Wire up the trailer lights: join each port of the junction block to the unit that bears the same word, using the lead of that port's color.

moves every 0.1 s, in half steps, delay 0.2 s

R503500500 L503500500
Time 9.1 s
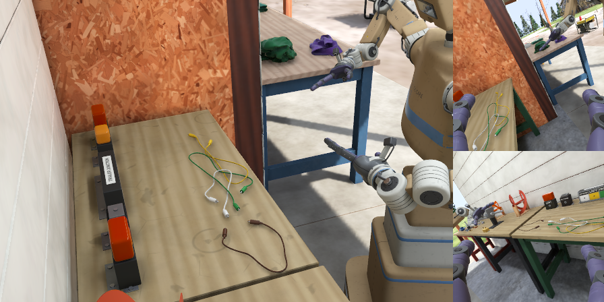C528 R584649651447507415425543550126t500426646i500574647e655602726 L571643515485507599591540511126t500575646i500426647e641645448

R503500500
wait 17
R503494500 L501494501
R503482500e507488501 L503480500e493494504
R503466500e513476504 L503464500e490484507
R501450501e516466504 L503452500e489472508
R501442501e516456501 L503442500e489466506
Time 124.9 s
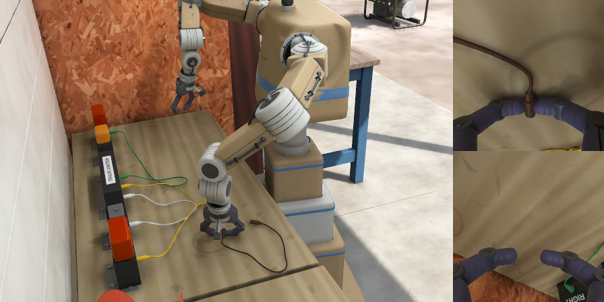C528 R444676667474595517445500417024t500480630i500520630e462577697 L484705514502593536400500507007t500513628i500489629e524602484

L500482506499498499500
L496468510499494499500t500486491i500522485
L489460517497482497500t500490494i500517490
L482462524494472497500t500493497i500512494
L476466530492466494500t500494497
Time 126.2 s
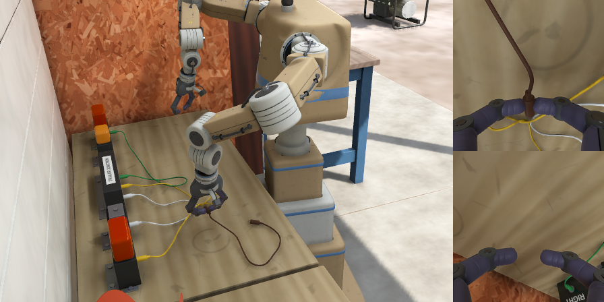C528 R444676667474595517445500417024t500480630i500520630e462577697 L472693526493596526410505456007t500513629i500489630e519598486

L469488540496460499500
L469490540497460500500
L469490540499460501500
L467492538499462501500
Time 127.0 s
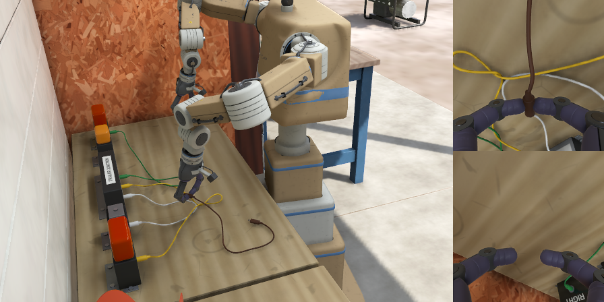C528 R444676667474595517445500417024t500480630i500520630e462577697 L457690541482597515447503415007t500513629i500489630e504599495

L470494538501462504500
L467494538501460504500
L467496538501460504500
L469496540500462506500
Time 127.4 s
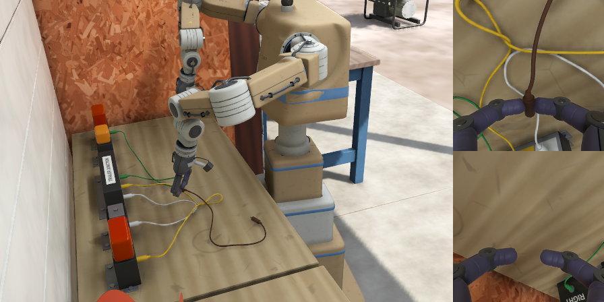C528 R444676667474595517445500417024t500480630i500520630e462577697 L451689549477597509472503404007t500513629i500489630e496600502

L469496540501462507500e463500551
L467494541503460506500
L467496538504460507500
L470498538504462507500
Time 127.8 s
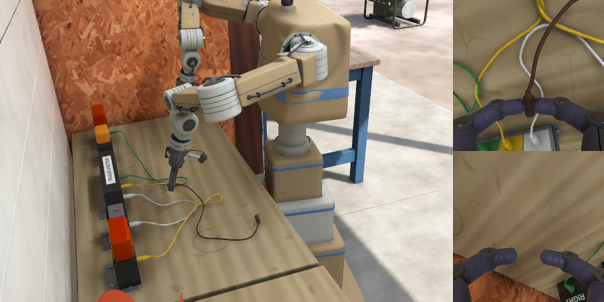C528 R444676667474595517445500417024t500480630i500520630e462577697 L444689556472596503499503400007t500513629i500489630e489601512

L469496537503462508500
L472496534503466508500
L476498530504470507500
R503498500 L482498524503476506500
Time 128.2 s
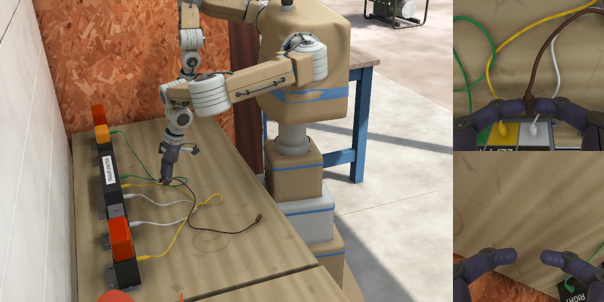C528 R444676667474595517445500417024t500480630i500520630e462577697 L436689564468595498526507404007t500513629i500489630e483602522

L486496520503482506500
L494496511501490504500
hold
hold
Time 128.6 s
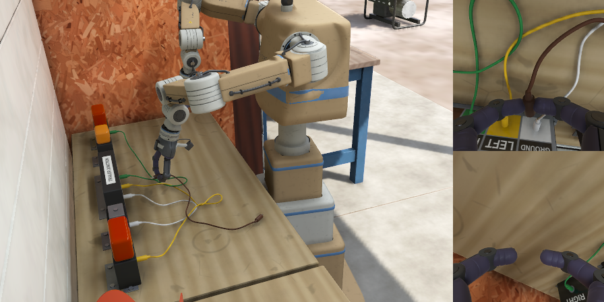C528 R444676667474595517445500417024t500480630i500520630e462577697 L432689569465593494543510410007t500513629i500489630e480604530

hold
L503498500
B501496495
B504484481
B507469463
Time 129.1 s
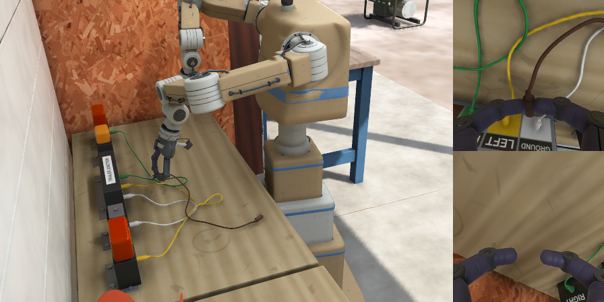C528 R444676667474595517445500417024t500480630i500520630e462577697 L431689569464593493544511411007t500513629i500489630e480604530

B509459450
B510459450
B508468461
B504484480
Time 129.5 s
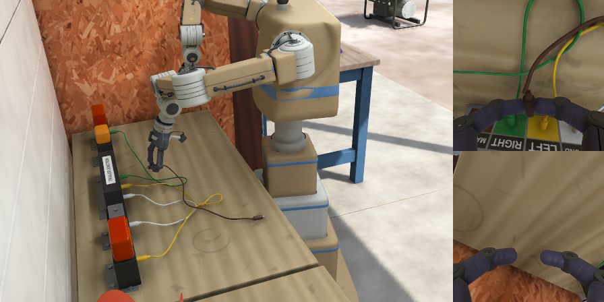C528 R445676686476595519437500422024t500480630i500520630e466577716 L423689590464593497536511407007t500513629i500489630e468604548

hold
hold
hold
hold
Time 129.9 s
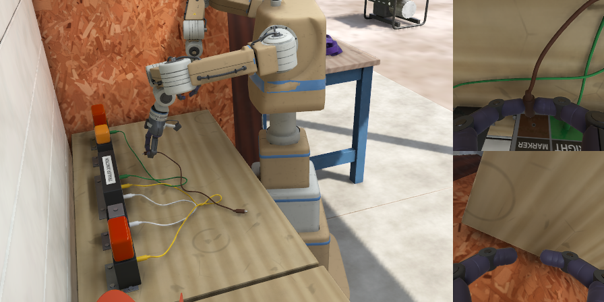C528 R447676702477595520432499426024t500480630i500520630e469577728 L418689608464593499529510405007t500513629i500489630e460604560

hold
hold
hold
L477506492
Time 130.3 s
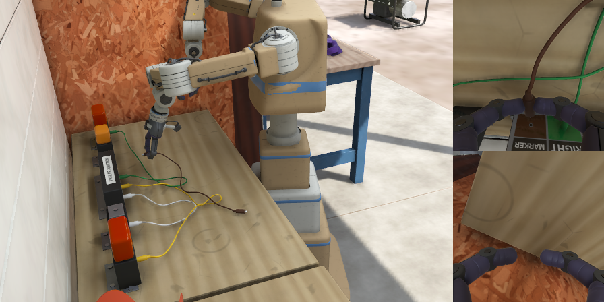C528 R447676702477595521432500427024t500480630i500520630e470577728 L418689607464593499529511405007t500513629i500489630e460604561

L452516486
L441528483
L443532483t500491494i500513492
L453530484t500489493i500516490
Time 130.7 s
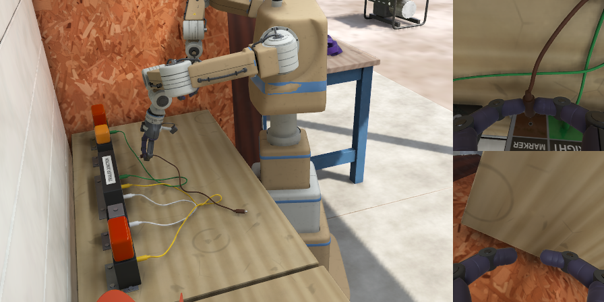C528 R447676701477595521432500427024t500480630i500520630e470577728 L413691606464593499529510405007t500513629i500489630e460605562

L469522489t500488492i500518488
L484512493t500487491i500521486
Li500520487
Lt500491494i500515491
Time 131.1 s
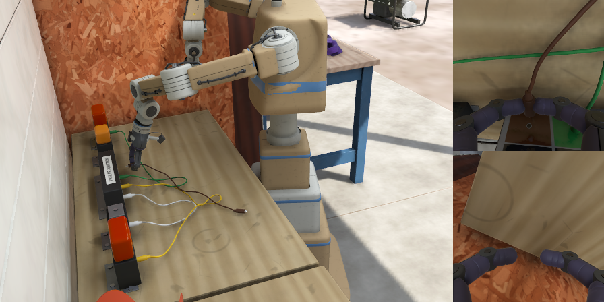C528 R447676701477595521432500426024t500480630i500520630e470577728 L404697603464593499530510405007t500512629i500489630e460609565

Lt500493496i500511494
hold
hold
L494496497500502503500
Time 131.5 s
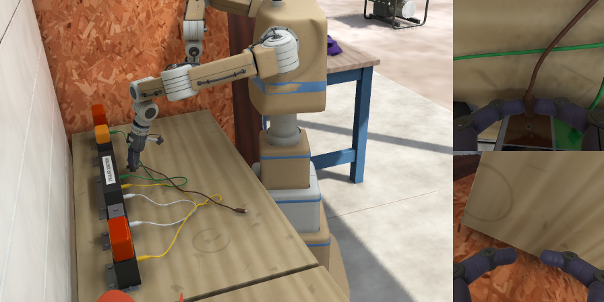C528 R447676701477595521432500426024t500480630i500520630e470577728 L402698603464593499529511405007t500513629i500489630e460609566

L484496496500504503500
L480496494499504501500
L483496497499504501500
L487496496
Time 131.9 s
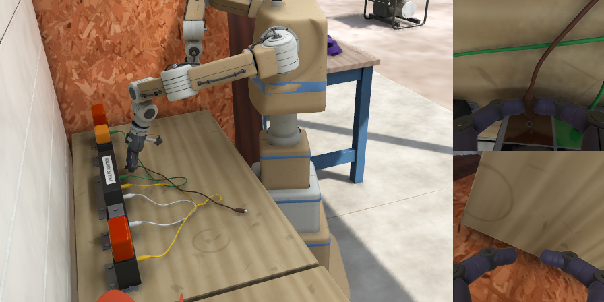C528 R447676701477595521432500427024t500480630i500520630e470577728 L401698602463593500528511405007t500513629i500489630e460609566

L490496496
L494496494
L496496496
L496496496t500491495i500513493
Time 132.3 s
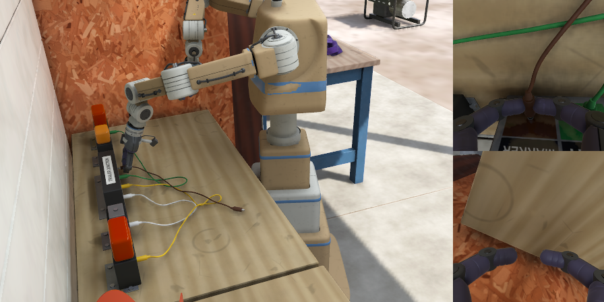C528 R447676701477595521432500427024t500480630i500520630e470577728 L397698601462593500526510404007t500513629i500489630e460609568

L494496494t500490493i500516490
L493496493t500488492i500518488
L490496493t500486491i500520486
L489494492t500485490i500523484
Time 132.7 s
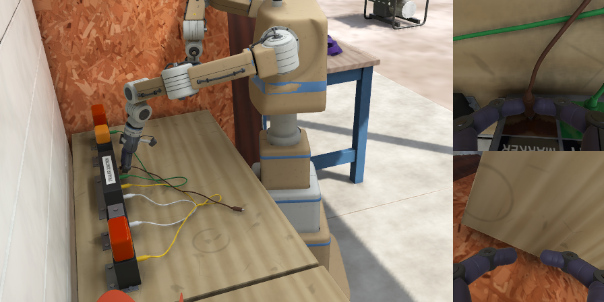C528 R447676701477595521432500427024t500480630i500520630e470577728 L396698601463593500526510404007t500513629i500489630e460609569

L489494492i500524483
L486492492
L484492490t500485490
L482492490
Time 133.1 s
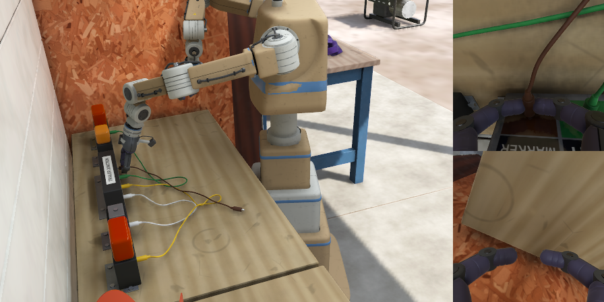C528 R447676701477595521432500427024t500480630i500520630e470577728 L396698601463593500526510404007t500512629i500489629e460610570

L482492490
L489494492
L489494492
hold
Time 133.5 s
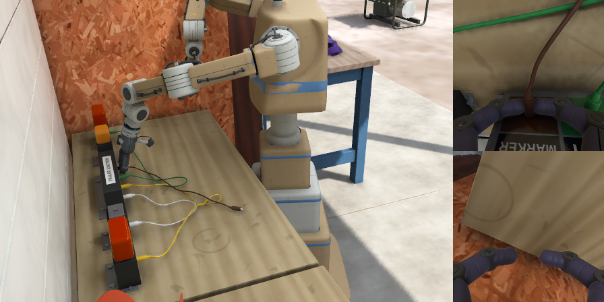C528 R447676701477595521432500427024t500480630i500520630e470577728 L394698601463593500526510404007t500512629i500489629e460610571

hold
hold
hold
L493496493
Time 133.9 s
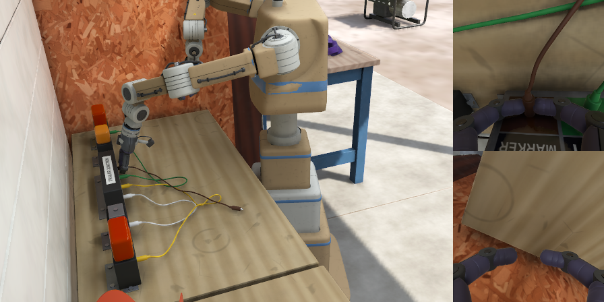C528 R447676701477595521432500426024t500480630i500520630e470577728 L394698601463593500526510404007t500512629i500489629e460610571

L497496497
L501496499
L507498501
hold
L507498501
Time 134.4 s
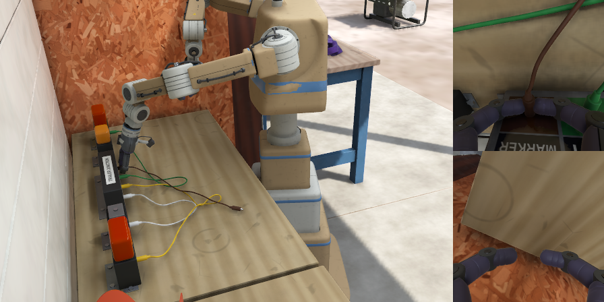C528 R447676701477595521432500427024t500480630i500520630e469577728 L394698601462593500526510404006t500512629i500490629e460610570

hold
hold
L503498500t500488493i500519488
L501498499t500496498i500507497
Lt500501500i500499500
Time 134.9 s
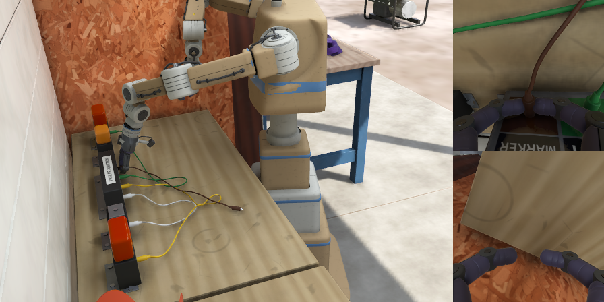C528 R447676701477595521432500426024t500480630i500520630e469577728 L395698601462593500526510404006t500512629i500490629e460610570

Lt500503500i500497500
Lt500504500i500497500
hold
L504496499
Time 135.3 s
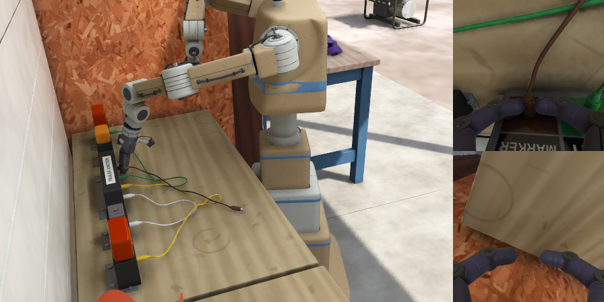C528 R447676701477595521432500427024t500480630i500520630e470577728 L395698601462593500526510404011t500515629i500487629e460610570

Lt500500501i500498500
R503498497501496499500 L510488501t500503501i500494501
R501498490501486496500 L521474504
R501498484500476492500 L537456500500498500500t500503500
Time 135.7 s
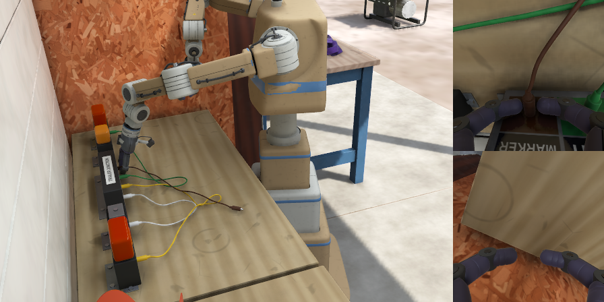C528 R447676701477595521432500426024t500480630i500520630e470577728 L394698601462593500526510404016t500517630i500485630e460610570

R500498480500468489500 L554444489497496497500e497462463
R500500477501464487500 L568442475497496494500i500499500
R499500476501462487500 L575448459497496494500
R500500475500462489500 L578456442497494494500
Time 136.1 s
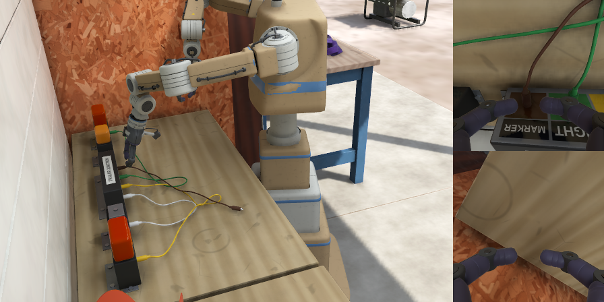C528 R446676698480596518447504416024t500480630i500520630e469577728 L402689600463593498528509404024t500520630i500481630e460605563

R499500476500464489500 L576464432496494496500e517464432
R499502476500464489500 L572470428494494494500e517450441
R499502476499462490500 L572474425496494493500e524450442
R500502477499462490500 L572478422496494493500e528450443
